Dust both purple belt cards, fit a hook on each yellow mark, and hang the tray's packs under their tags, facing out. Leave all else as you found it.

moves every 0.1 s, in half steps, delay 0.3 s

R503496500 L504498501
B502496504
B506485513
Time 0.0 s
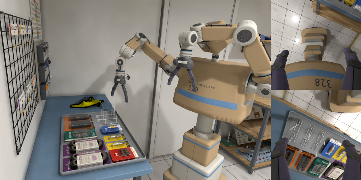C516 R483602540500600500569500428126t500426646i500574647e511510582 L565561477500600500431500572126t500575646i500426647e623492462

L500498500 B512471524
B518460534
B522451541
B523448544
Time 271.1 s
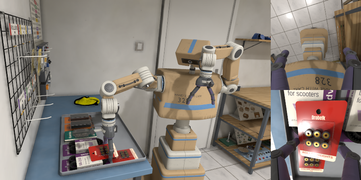C516 R478638440500600500463500593051t500462646i500530645e516553478 L599586492500600500401500487126t500575646i500426647e648515531

Rt500515497i500487498
Rt500510498i500490499
Rt500509499i500491499
Rt500510498i500489497
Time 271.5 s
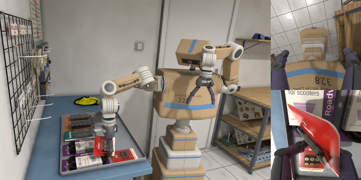C516 R478638440500600500463500593005t500485641i500507639e516553478 L599586492500600500401500487126t500575646i500426647e648515531

Rt500511497i500487495
Rt500512496i500485494
hold
Rt500513495i500484493
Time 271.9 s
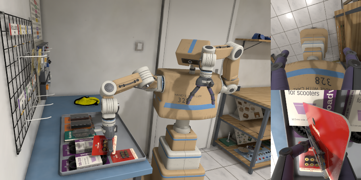C516 R478638440500600500463500593000t500489642i500505641e516553478 L599586492500600500401500487126t500575646i500426647e648515531

R502494504i500483492
R502488504t500514494
R503476505
R505468507501502499500
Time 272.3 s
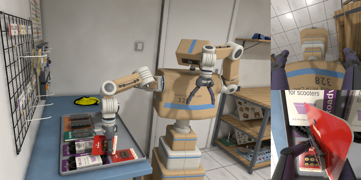C516 R478637440500600500463500593000t500489643i500504642e516553478 L599586492500600500401500487126t500575646i500426647e648515531

R508466518501504496500
R512468532502506491500e495470514
R517474547503510487500e493464517
R522484560505514483500e493468517
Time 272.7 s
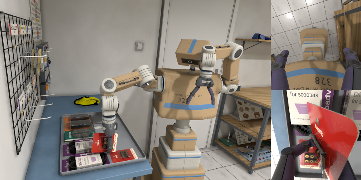C516 R479633440501600500464500593000t500490644i500505643e516549480 L599586492500600500401500487126t500575646i500426647e648515531

R525492568506516481500e491470519
R525496571507516480500e488474519
R525500571506514481500e491482513
R525506568506512484500e493490507
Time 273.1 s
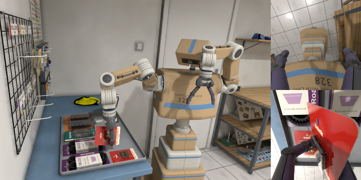C516 R482629451512599502473502596000t500490644i500505643e516541484 L599586492500600500401500487126t500575646i500426647e648515531

R525514565505508488500e496490507
R522520562504506490500e498494506
R520522555502506491500t500513494i500482490e499502499
R517522547502504494500e501510493
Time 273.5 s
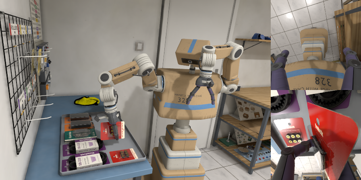C516 R488630465524597503483501598000t500490644i500505643e515537486 L599586492500600500401500487126t500575646i500426647e648515531

R513522536503502497500
R510522528
R505518515501502499500
R502514507
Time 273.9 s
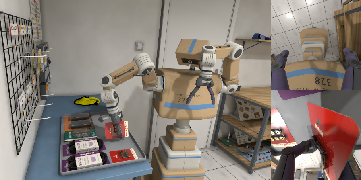C516 R492635475529595503486501599000t500490644i500505643e515537486 L599586492500600500401500487126t500575646i500426647e648515531

R500508503
R503504503
hold
hold
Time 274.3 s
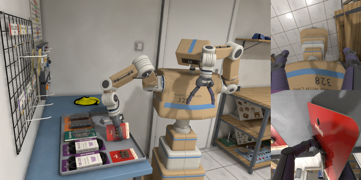C516 R493640478531595504487500599000t500490644i500505643e515541484 L599586492500600500401500487126t500575646i500426647e648515531

hold
hold
hold
R500496500
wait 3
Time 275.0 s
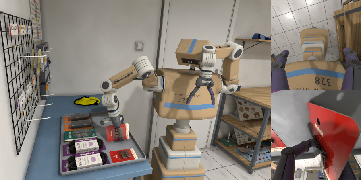C516 R493641478531595504487500599000t500490644i500505643e515541484 L599586492500600500401500487126t500575646i500426647e648515531

Rt500507497i500490495
Rt500501500i500499500
Rt500498500i500502500
Rt500496500i500503500
Rt500490500i500511501
Rt500474501i500528502
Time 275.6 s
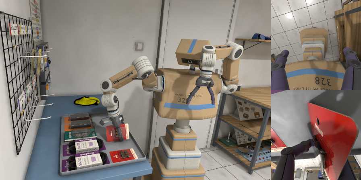C516 R493641478531595504487500599001t500489644i500506643e515541484 L599586492500600500401500487126t500575646i500426647e648515531

Rt500459500i500536503
Rt500447496i500540502
Rt500457493i500533500
Rt500490500i500525498
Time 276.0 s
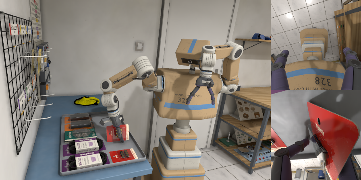C516 R493641478531595504487500599037t500470645i500524645e515541484 L599586492500600500401500487126t500575646i500426647e648515531

Rt500510504i500513498
Rt500514505i500503500
Ri500496501
Ri500495501
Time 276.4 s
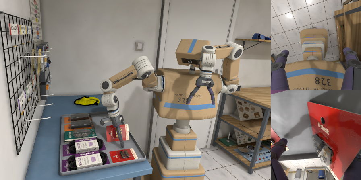C516 R493641478531595504487500599117t500432644i500565646e515541484 L599586492500600500401500487126t500575646i500426647e648515531

Rt500502500
R503496503t500504501i500491502
Rt500513502i500478502
R501494501t500521501i500467500
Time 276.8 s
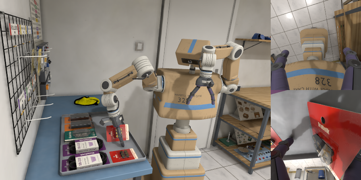C516 R493641478531595504487500599107t500438646i500562646e515541484 L599586492500600500401500487126t500575646i500426647e648515531

Rt500515500i500475499
R500498506499500501500t500503500i500494500
R501496508t500481498i500527499
R501496508t500478498i500529499
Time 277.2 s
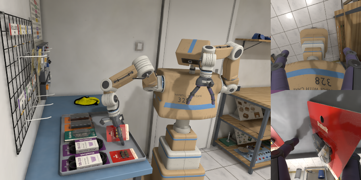C516 R493640478531595504487500599061t500457647i500534647e515540484 L599586492500600500401500487126t500575646i500426647e648515531

R499498507t500486498i500527497
R498498509t500497499i500509498
R499496510t500502501i500500499
R501496508t500502501i500496501
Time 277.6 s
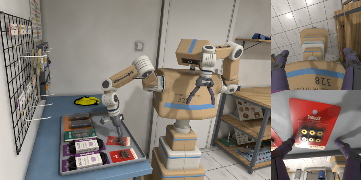C516 R492640479530595504487500599107t500437646i500561647e515540484 L599586492500600500401500487126t500575646i500426647e648515531

R501496508
R501496508t500501500
R499496507
R498496509
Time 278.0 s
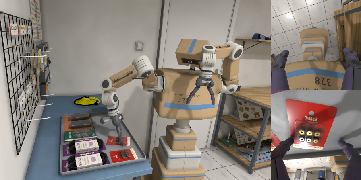C516 R492640480530595504487500599105t500439646i500561647e515540484 L599586492500600500401500487126t500575646i500426647e648515531

R499498510
R501498508
R501496508
R498496509
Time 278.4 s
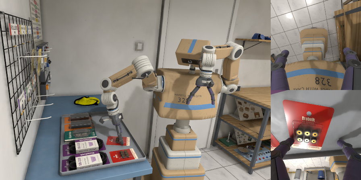C516 R491640482530595504487500599104t500439646i500560647e515540484 L599586492500600500401500487126t500575646i500426647e648515531

R498496509
R501498508
R501498508
R501496508
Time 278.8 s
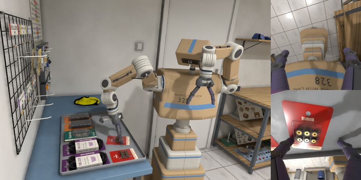C516 R491640483530595504487500599104t500439646i500560647e514540485 L599586492500600500401500487126t500575646i500426647e648515531

R499496510
R499496510
R498496509
R499496507
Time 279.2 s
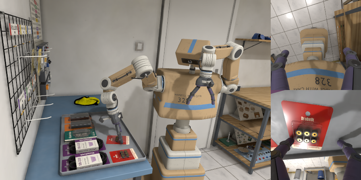C516 R490640485530595504487500599104t500439646i500560647e514540485 L599586492500600500401500487126t500575646i500426647e648515531

R499496507
R501498508
R501498508
hold
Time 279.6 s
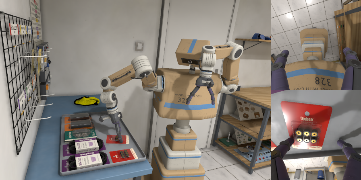C516 R490640486530595504487500599104t500439646i500560647e513540485 L599586492500600500401500487126t500575646i500426647e648515531

R500496506
hold
hold
hold
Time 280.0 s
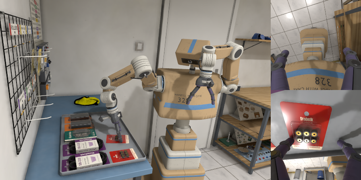C516 R489640487530595504487500599104t500439646i500560647e513540485 L599586492500600500401500487126t500575646i500426647e648515531

R501494501t500510500i500490500
R501492501500500503500t500511500i500489500
R501490499499500507500t500509500i500489500
R500488494498502511500t500506500i500496500
R499490489497502519500t500504500i500496500
R499494489499502523500t500495500
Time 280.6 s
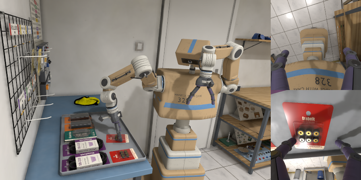C516 R489640487530595504487500599089t500447646i500552647e514540485 L599586492500600500401500487126t500575646i500426647e648515531

R501496487497504524500t500502500i500486499
R501498487497504524500i500498500
R498498490497502521500t500505500i500495500
R498500493498502517500i500505500
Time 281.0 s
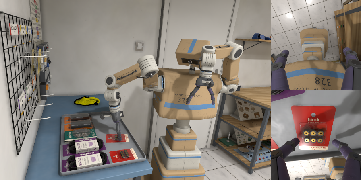C516 R489638484518598502489500599079t500451646i500547647e522539483 L599586492500600500401500487126t500575646i500426647e648515531

R501504496499502510500
R501508499
R501508501500500503500i500502500
R501506501499500501500
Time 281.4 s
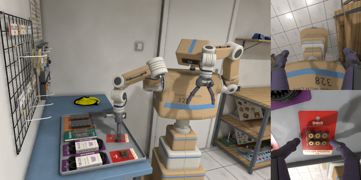C516 R488639481501600500491500600072t500454646i500542647e534541482 L599586492500600500401500487126t500575646i500426647e648515531

R501506501e496502499
Re493500499
R501506501
hold
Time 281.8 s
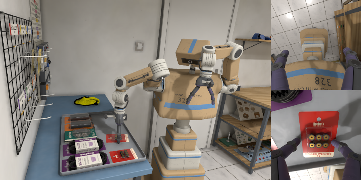C516 R488640481500600501491499600074t500454646i500545646e535542481 L599586492500600500401500487126t500575646i500426647e648515531

Ri500500502
hold
Ri500499502
R503504503
R503502503497500500500
R500498503
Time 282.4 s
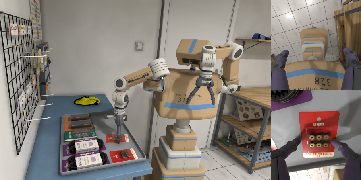C516 R488641481500600502491498600074t500455646i500545646e534542481 L599586492500600500401500487126t500575646i500426647e648515531

R502494504497498500500
R501494508497494500500
R499496513497492500500
R499500510497494500500
R499502507499496499500i500501500
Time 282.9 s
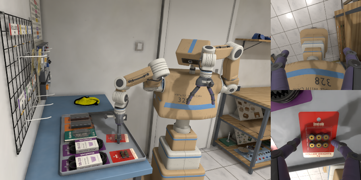C516 R488640481499600501490499600074t500455646i500545647e535541481 L599586492500600500401500487126t500575646i500426647e648515531

R500506506i500501500
Ri500502500
R500506503i500503500
Ri500504500
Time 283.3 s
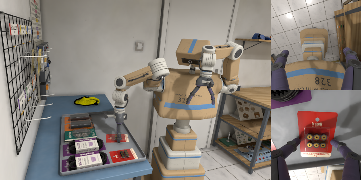C516 R487640483500600501486499599072t500455646i500543647e534541481 L599586492500600500401500487126t500575646i500426647e648515531

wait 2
Rt500504500i500495501
Ri500494501
Rt500504500
Rt500505500
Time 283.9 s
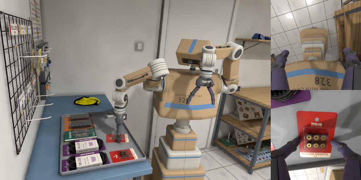C516 R487641483500600501486499599071t500455646i500543646e534542481 L599586492500600500401500487126t500575646i500426647e648515531

Ri500495501
Rt500505500i500499501
Rt500505500
Rt500503499i500494500
Rt500509498i500484499
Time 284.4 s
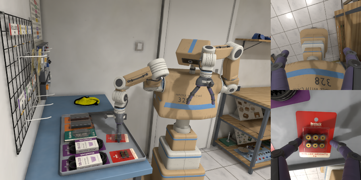C516 R487641483500600501486499599066t500460646i500542646e534542481 L599586492500600500401500487126t500575646i500426647e648515531

Rt500515497i500475497
Rt500517497i500475496
Ri500480497
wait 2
R501500501t500514498i500483498
R501496501t500513498i500485498
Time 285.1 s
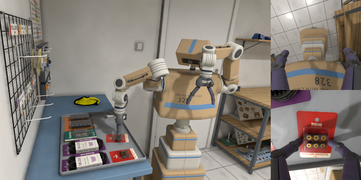C516 R487641483500600501486499599059t500460646i500536645e534542481 L599586492500600500401500487126t500575646i500426647e648515531

R501488501i500486499
R503482503t500511499i500487499
R503482503500500500500
R503486503t500510499
R501490501i500487498
hold
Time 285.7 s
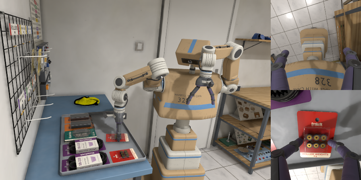C516 R487639483500600500486500599059t500461646i500537646e534540482 L599586492500600500401500487126t500575646i500426647e648515531

Rt500509498
hold
hold
hold
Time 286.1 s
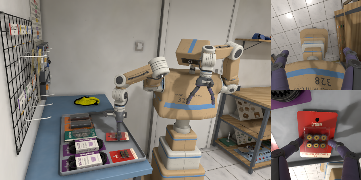C516 R487638483500600501486499599059t500461646i500536646e535540482 L599586492500600500401500487126t500575646i500426647e648515531

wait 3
R502488504
R500476503
R499458499
R494440492500498503500
R483424483498498506500
R473414470498498509500
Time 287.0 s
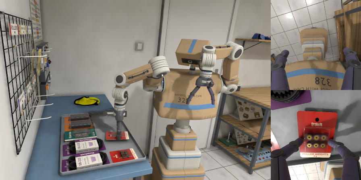C516 R487635483500600501486499599059t500461646i500536646e535537484 L599586492500600500401500487126t500575646i500426647e648515531

R462408458498496511500e495464530
R453406450495494514500e489466528
R449406446493494520500e489474522
R448408444492494525500e494482516
